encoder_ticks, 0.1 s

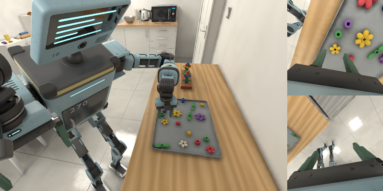R joints 11 139 39 107 137 -86 41, 420 -269 1145, 0 0 -100, 0 -100 0, 110. L joints 96 65 -75 128 -101 91 17, 396 283 842, 0 0 -100, 70 71 0, 54. Torso joints 378. Base. Camera 712 -247 1429, -54 61 -58, 77 64 -5
2172,3630,2497,3271,3607,1069,2515,110,3142,2787,1190,3506,897,3082,2245,54,378,0,0,2048

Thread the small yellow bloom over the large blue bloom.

2171,3630,2497,3270,3607,1068,2514,110,3105,2778,1171,3490,851,3049,2224,54,378,0,0,2048
